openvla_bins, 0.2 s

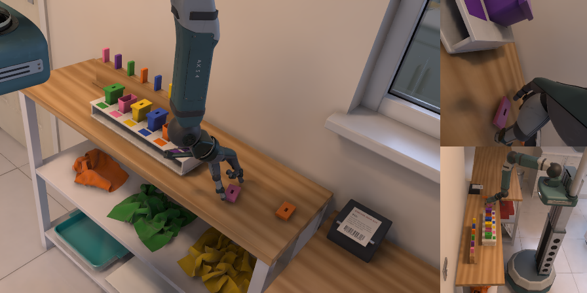R 31 105 1085, 30 91 30, 55 -42 72, 49, tips 15 3 124, 15 90 125, 6 43 74. Camera 737, 15 -80 -58

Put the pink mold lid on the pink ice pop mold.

128 128 128 128 127 127 129 128 128 128 128 128 128 128 128 128
